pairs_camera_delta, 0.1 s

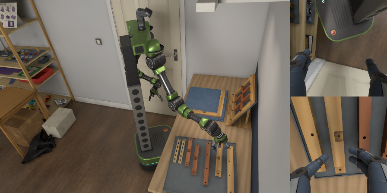R 552 391 1607, 13 79 60, -94 -9 32, 47, tips 0 -33 146, 12 32 147, -12 32 147. L 121 38 2454, 20 79 58, -95 1 32, 126, tips 0 75 145, 12 -74 147, -12 -74 147. Base. Camera 2205, -13 -79 -60

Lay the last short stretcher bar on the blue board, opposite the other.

R: position x=+1 y=+7 z=+6 grip=+1 thumb thumb_x=+0 thumb_y=+1 thumb_z=+0 index index_x=+0 index_y=+0 index_z=+0 | L: position x=+0 y=+0 z=+0 | base forward=+0 left=+0 turn_left=+0.0
